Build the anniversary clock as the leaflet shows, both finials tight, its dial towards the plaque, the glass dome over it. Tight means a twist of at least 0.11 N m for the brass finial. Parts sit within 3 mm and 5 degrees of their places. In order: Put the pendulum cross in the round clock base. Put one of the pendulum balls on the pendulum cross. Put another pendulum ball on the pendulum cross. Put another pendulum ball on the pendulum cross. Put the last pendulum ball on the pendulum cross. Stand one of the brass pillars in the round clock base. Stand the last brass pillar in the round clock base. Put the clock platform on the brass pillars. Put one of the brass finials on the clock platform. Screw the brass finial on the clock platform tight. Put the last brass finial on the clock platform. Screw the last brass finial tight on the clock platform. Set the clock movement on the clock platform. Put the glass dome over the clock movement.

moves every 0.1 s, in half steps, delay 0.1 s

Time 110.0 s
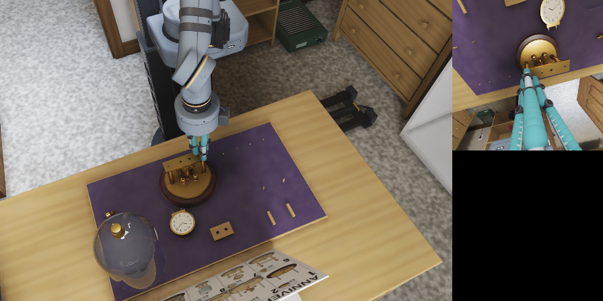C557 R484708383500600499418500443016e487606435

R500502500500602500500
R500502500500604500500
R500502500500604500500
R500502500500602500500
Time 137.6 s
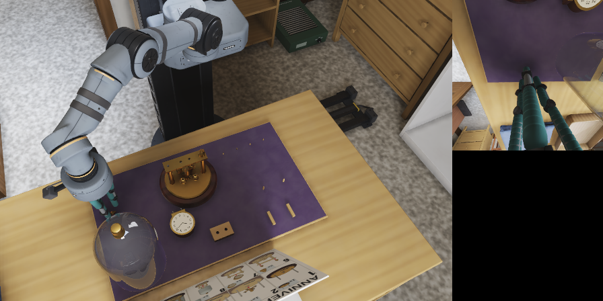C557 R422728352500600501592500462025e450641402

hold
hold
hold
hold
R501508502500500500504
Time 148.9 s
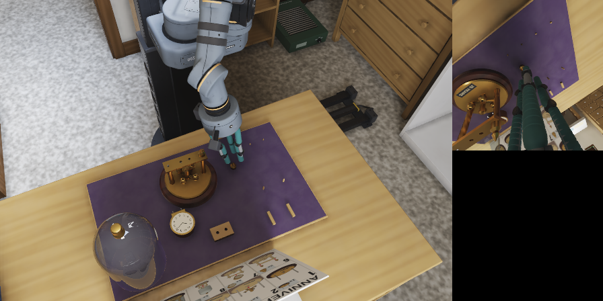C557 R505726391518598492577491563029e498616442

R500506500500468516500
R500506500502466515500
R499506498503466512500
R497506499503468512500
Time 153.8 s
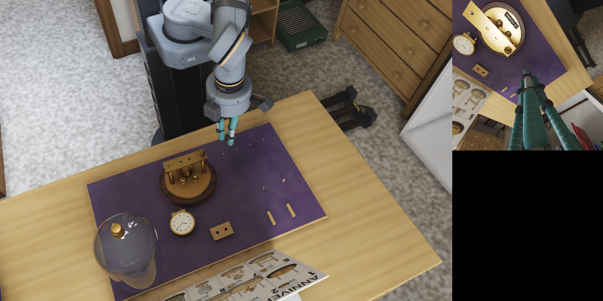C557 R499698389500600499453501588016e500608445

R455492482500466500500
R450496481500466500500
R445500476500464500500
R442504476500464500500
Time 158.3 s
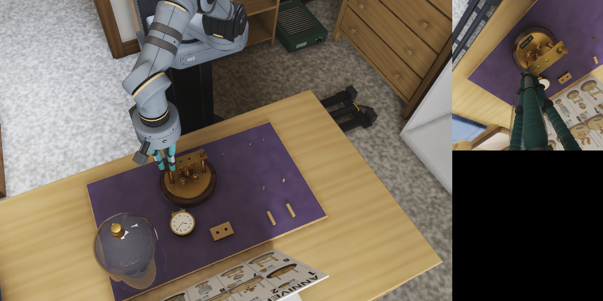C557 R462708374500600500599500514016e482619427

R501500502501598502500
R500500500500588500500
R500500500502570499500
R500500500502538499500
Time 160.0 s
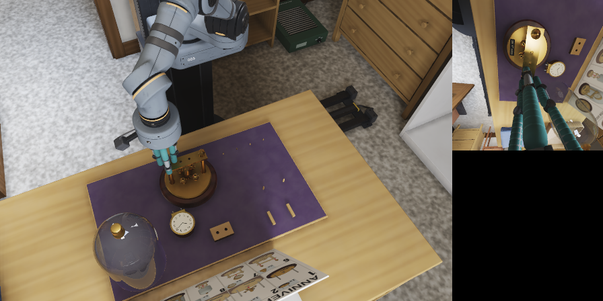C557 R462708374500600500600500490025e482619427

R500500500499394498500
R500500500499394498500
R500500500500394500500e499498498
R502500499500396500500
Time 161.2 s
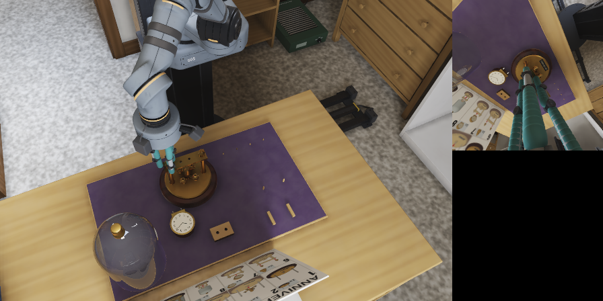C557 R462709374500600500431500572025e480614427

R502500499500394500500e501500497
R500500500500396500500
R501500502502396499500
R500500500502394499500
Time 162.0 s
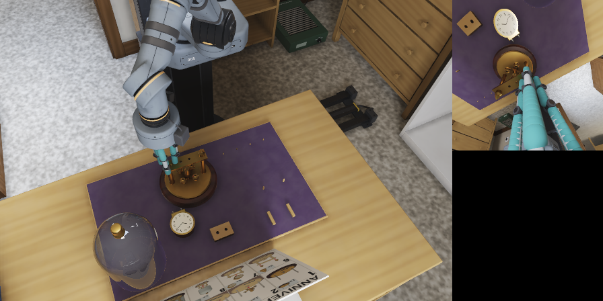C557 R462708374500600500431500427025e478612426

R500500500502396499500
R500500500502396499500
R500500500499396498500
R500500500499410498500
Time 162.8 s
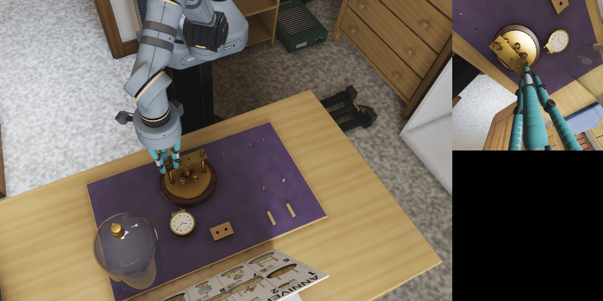C557 R462708374500600500546500411025e476610426

hold
R500500500500500500475
hold
hold
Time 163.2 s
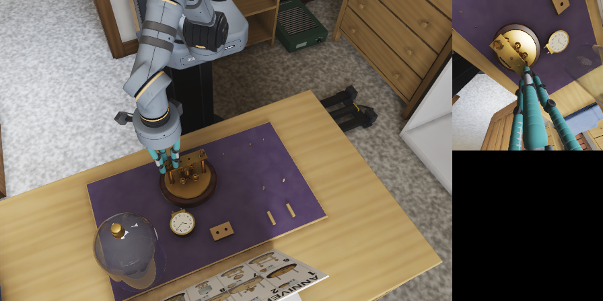C557 R462708374500600500547500411023e476610426

hold
hold
hold
R501500502500504500500
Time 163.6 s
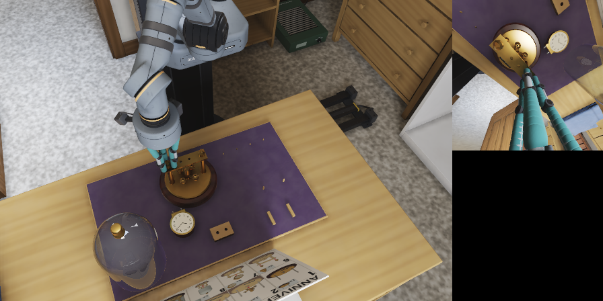C557 R462709374500600500547500411016e476610426

R501500502500516500500
R501502502500534500500
R501502502500564500500
R501502502500592500500
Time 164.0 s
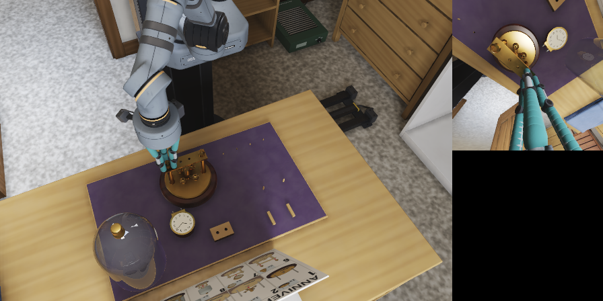C557 R462709374500600500520500402016e476611426

R500502500502604499500
R501502502502602499500
R501502502501604502500
R501502502501604502500
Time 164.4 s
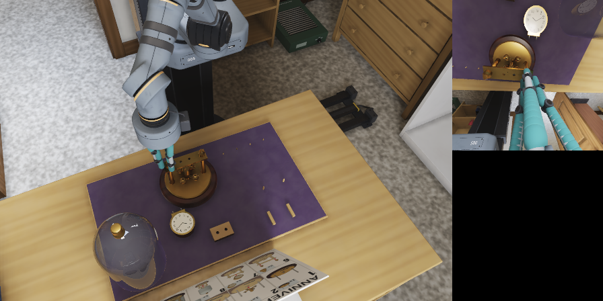C557 R462709374501600500453500412016e477612426

R501502502500604500500
R500502500500606500500
R500502500500604500500
R501500502500604500500e510512501
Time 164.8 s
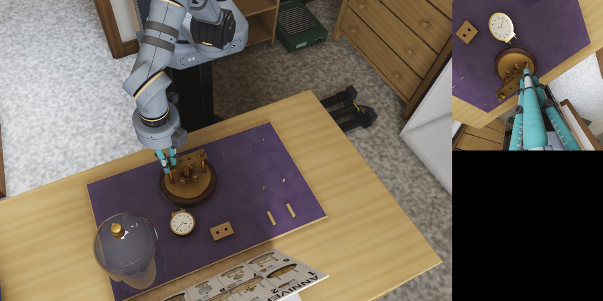C557 R462709374500600500404500473016e478613426

R501500502502604499500
R501500502501604502500
R501500502501604502500
R501500502500604500500
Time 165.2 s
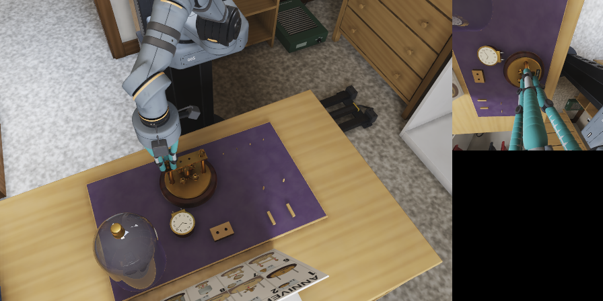C557 R462709374500600500413500550016e480615426

R501500502500604500500
R501500502501606502500
R501500502501604502500
R501500502500602500500
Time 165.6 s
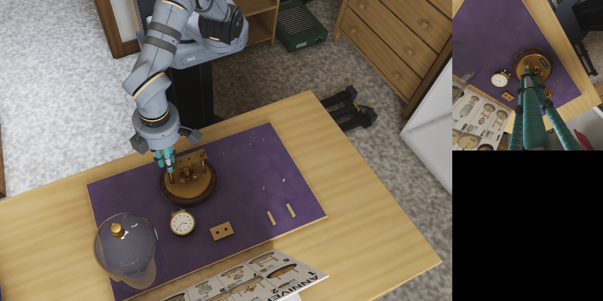C557 R462709374500600500476500597016e481616427

R501500502500604500500
R500500500501606502500
R500500500501606502500
R501500502501604502500
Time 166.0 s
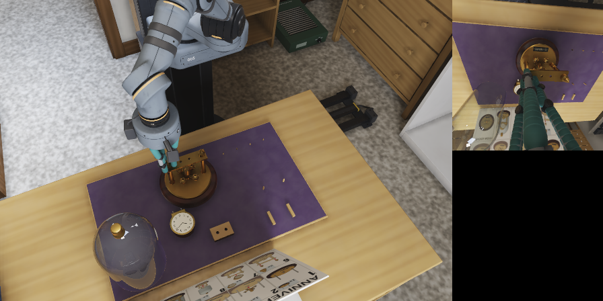C557 R462709374501600500552500585016e481617427

R501500502500604500500
R501500502501604502500e505514501
R500500500501604502500
R500500500500602500500
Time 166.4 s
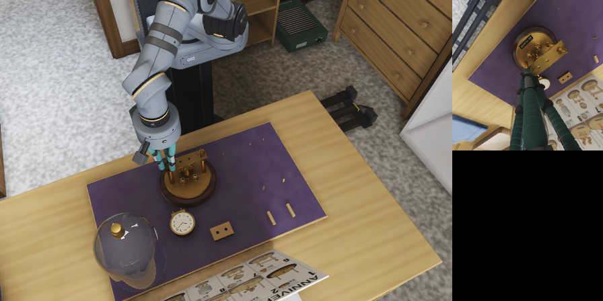C557 R462709374500600500598500521016e482620427

R500500500500588500500
R500500500501568502500
R500500500501540502500
hold
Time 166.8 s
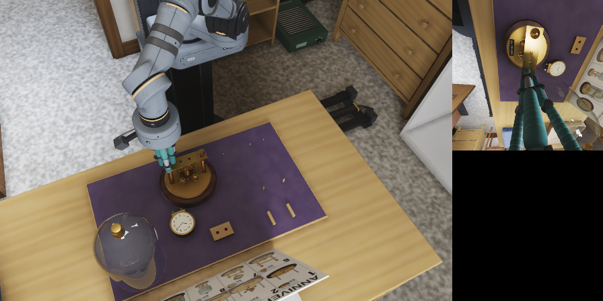C557 R462709374500600500593500462016e482620428

hold
hold
R500500500500500500510
R500500500500500500509
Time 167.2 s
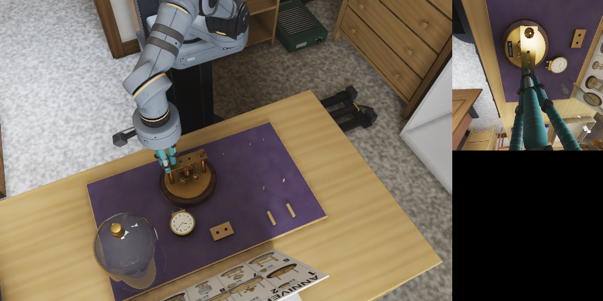C557 R462709374500600500592500460017e482620428

hold
hold
R500500500500492500500
R500500500500476500500
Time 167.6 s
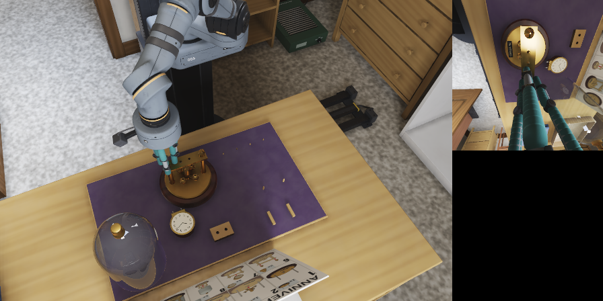C557 R462709374500600500592500461025e482620428

R500500500500450500500
R500500500500420500500
R500500500502402499500
R500500500501396497500
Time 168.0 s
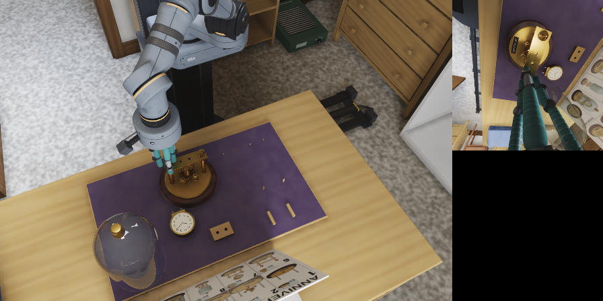C557 R462709374500600500599500516025e482619427

R500500500499394498500
R500500500499396498500
R501498502499396498500
R502500499499396498500
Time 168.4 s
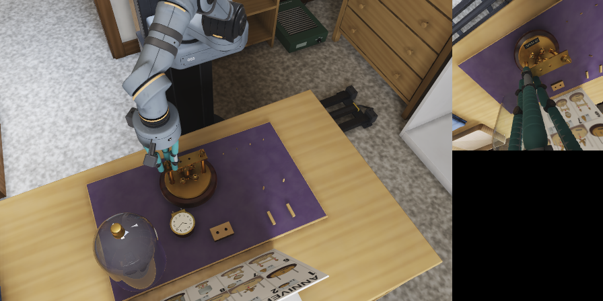C557 R462709374501600500556500583025e481617427

R500500500500396500500e502502499
R500500500500396500500
R501500502499396498500
R500500500499396498500
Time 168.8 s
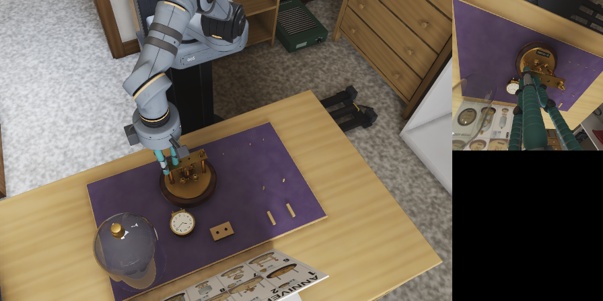C557 R462709374501600500480500598025e481617427

R497500499500396500500
R500500500500394500500
R500500500500394500500
R500500500499394498500
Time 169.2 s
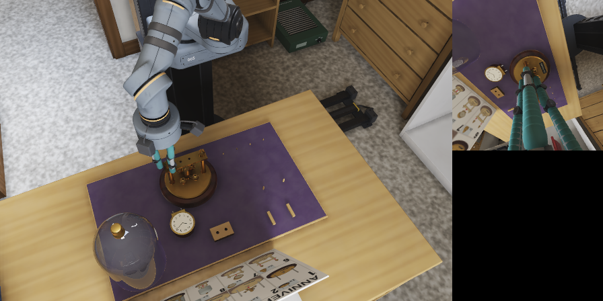C557 R462709374500600500415500553025e480615427

R500500500501394497500
R500500500502396499500
R500500500500396500500
R500500500499396498500
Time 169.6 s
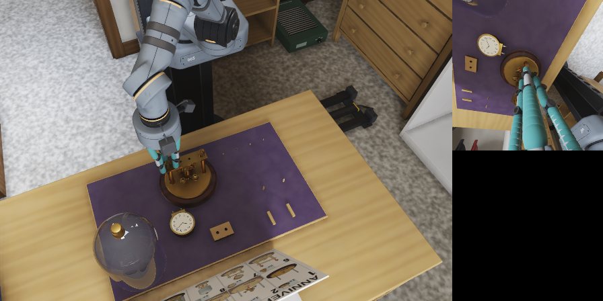C557 R462709374500600500403500476025e479613426

R500500500499396498500
R500500500500396500500
R500500500500396500500
R500500500502394499500
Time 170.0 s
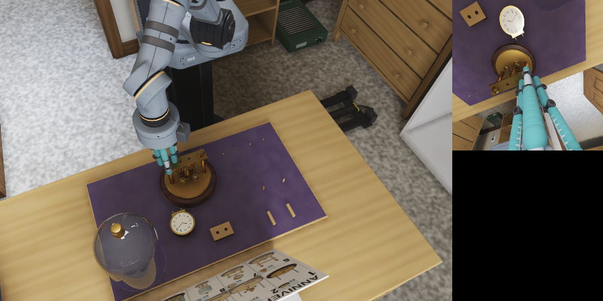C557 R462709374500600500442500418025e477611426

R500500500502396499500e496500498
R500500500499396498500
R500500500499404498500
R500500500500420500500
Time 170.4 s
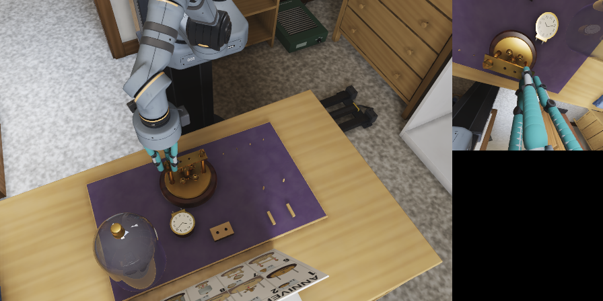C557 R462709374501600500518500402025e476611426

R500500500500446500500
R500500500500476500500
hold
hold
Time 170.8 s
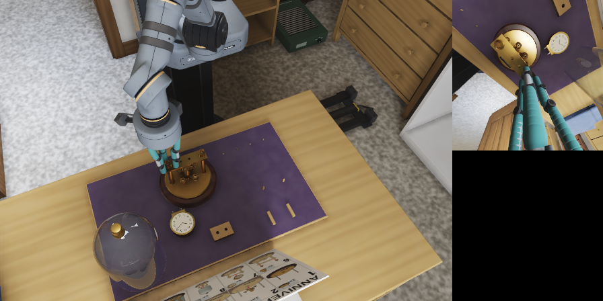C557 R462709374500600500549500413025e476610426

hold
R500500500500500500475
hold
hold
hold
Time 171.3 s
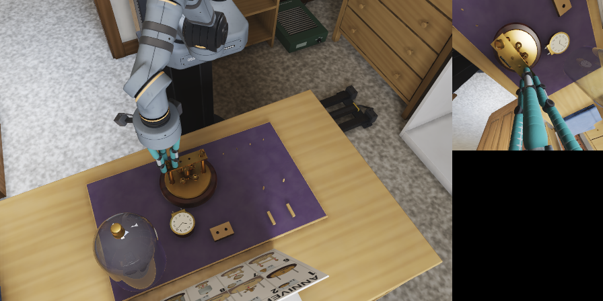C557 R462709374500600500549500413017e476610426

hold
hold
R500500500500508500500
R500500500500524500500
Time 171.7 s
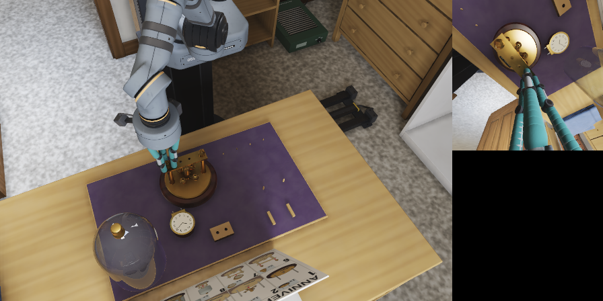C557 R462709374500600500547500412016e476610426

R501500502500550500500
R501500502500580500500
R503500501500598500500
R501500502500604500500
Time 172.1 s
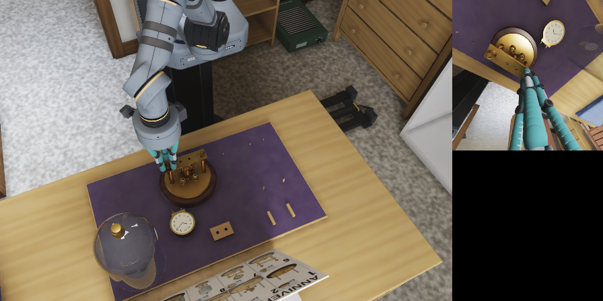C557 R462709374501600500503500400016e476611426

R500500500501606502500
R500500500503606501500
R500500500500604500500
R501500502500604500500e511510503
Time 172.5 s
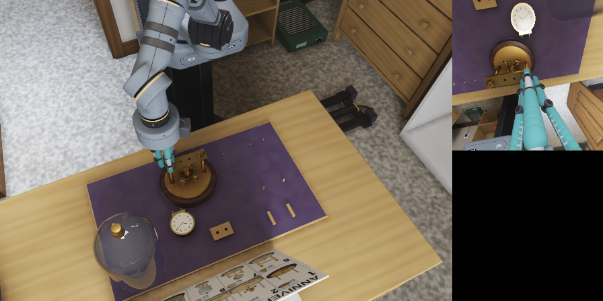C557 R462709374500600500430501428016e478612426

R501500502500606500500
R501500502501604502500
R500500500501604502500
R500500500500604500500
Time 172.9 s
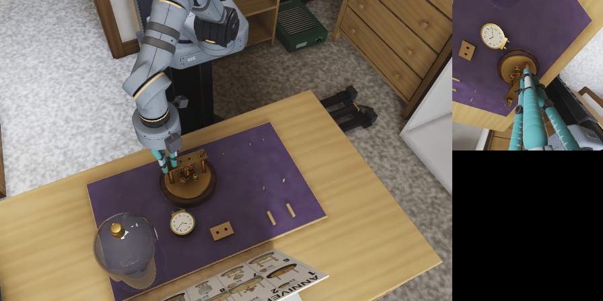C557 R462709374500600500400500501016e479614426

R500500500500606500500
R501500502501606502500
R501500502501604502500
R500500500500606500500
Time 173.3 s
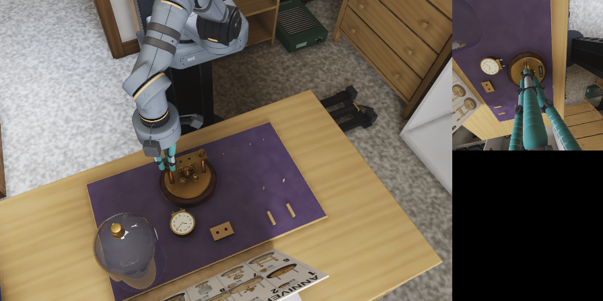C557 R462709374500600500432500573016e480615426

R500500500500604500500
R500500500501606502500
R500500500501606502500
R500500500501604502500
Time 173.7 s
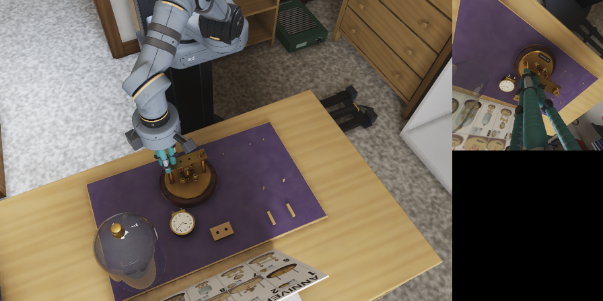C557 R462709374501600500506500600016e481617426

R500500500501604502500e505514501
R500500500500606500500
R501500502499604503500
R500500500501604502500
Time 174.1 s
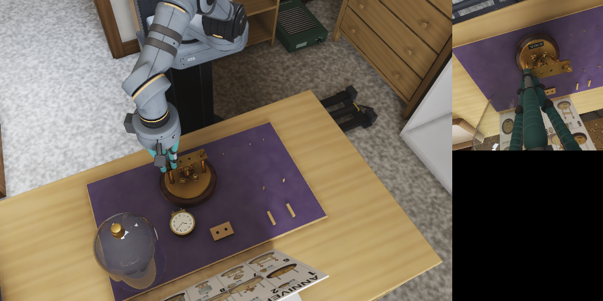C557 R462709374501600500582500557016e481619427

R500500500500606500500
R500500500500606500500
R500500500501596502500
R500500500501580502500
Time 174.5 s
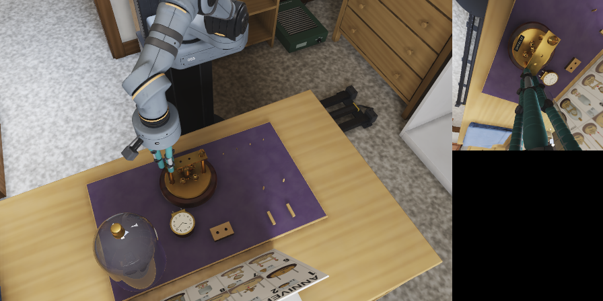C557 R462709374501600500600499491016e482620427

R500500500500556500500
R500500500500526500500
hold
hold
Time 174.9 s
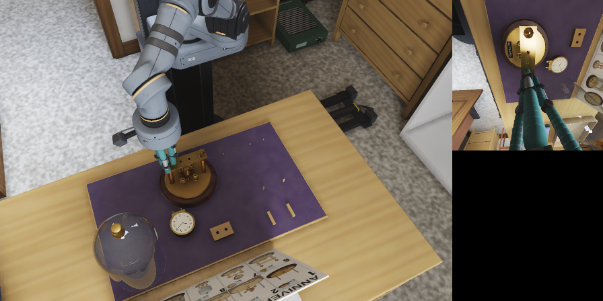C557 R462709374501600500591499458016e482620427

R500500500500498500510
R500500500500498500509
hold
hold
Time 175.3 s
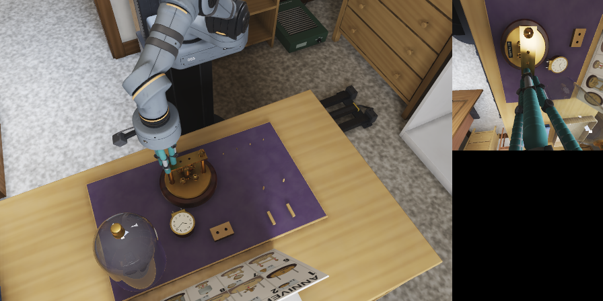C557 R462709374501600500591499459024e482620427

R500500500500498500500
R500498500500486500500
R500498500500466500500
R500500500500434500500
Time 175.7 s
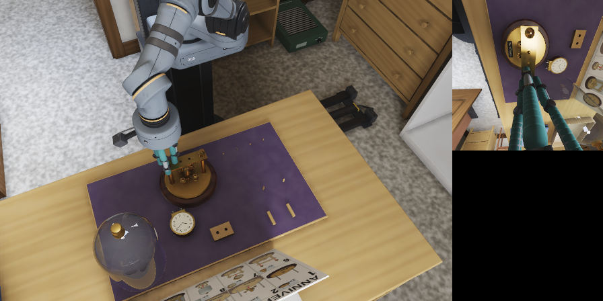C557 R462709374500600500594499466025e482620427

R500500500500408500500
R500500500500396500500
R500500500499394498500
R500500500501394497500
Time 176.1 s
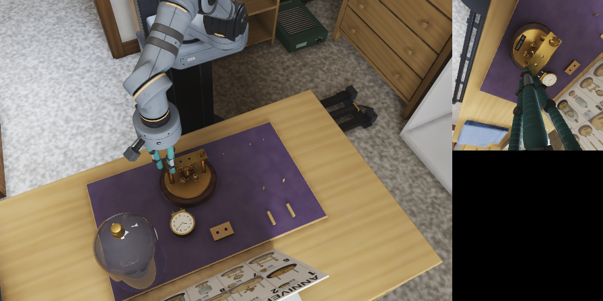C557 R462709374500600500594500535025e481618427

R500500500500394500500e499498498
R502500499500394500500
R501500502499394498500
R498500501499396498500
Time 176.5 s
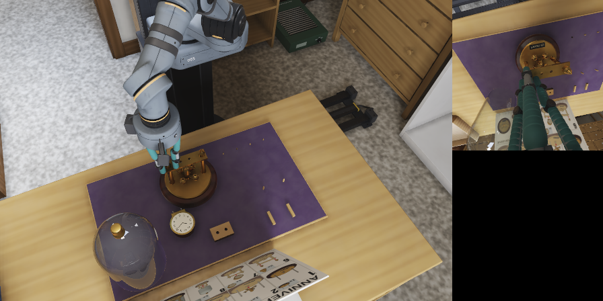C557 R462709374500600500538500592025e481617427

R500500500499396498500
R502500499500394500500
R500500500500394500500
R500500500502394499500
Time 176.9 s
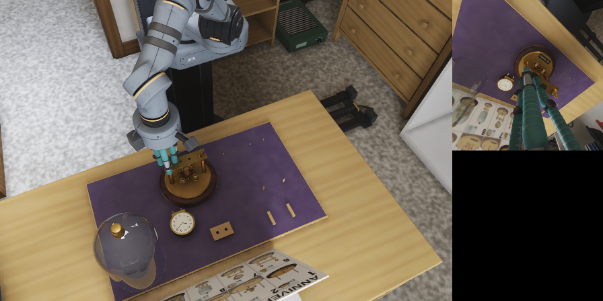C557 R462709374500600500460500592025e480615427

R498500501501394497500
R500500500499394498500
R500500500499394498500e500500500
R500500500500396500500
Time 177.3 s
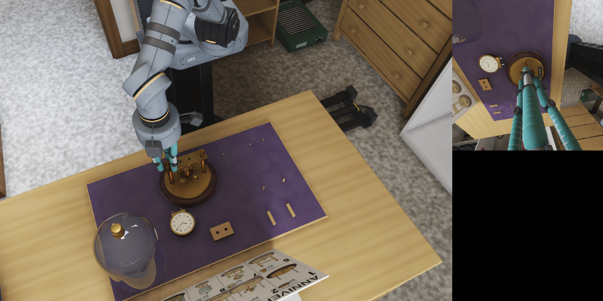C557 R462709374501600500403501523025e479614426

R500500500500396500500
R500500500500394500500
R500500500499394498500
R500500500501394497500
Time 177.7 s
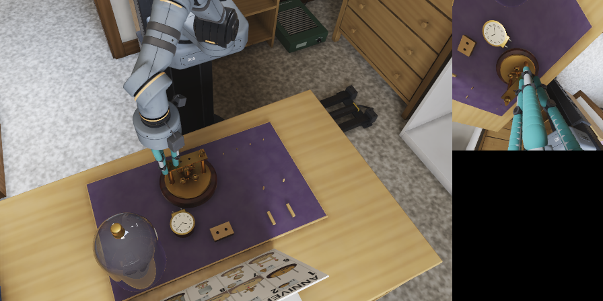C557 R462709374501600500416500446025e479613426

R500500500502394499500
R500500500500394500500
R500500500500396500500
R500500500499394498500
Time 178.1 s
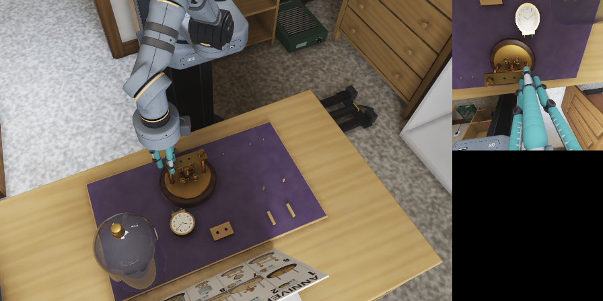C557 R462709374500600500472500404025e477611426

R500500500499396498500
R500500500500412500500
R500500500500432500500
R500500500500462500500
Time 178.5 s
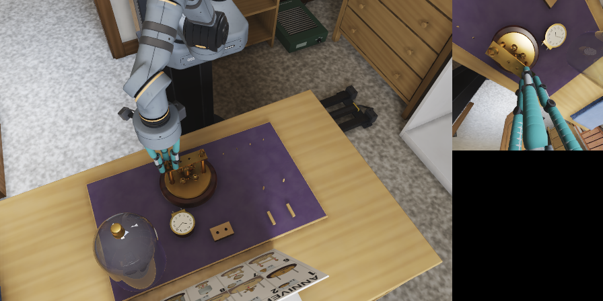C557 R462709374500600500548500412025e475610426

R500500500500488500500
hold
hold
R500500500500500500474
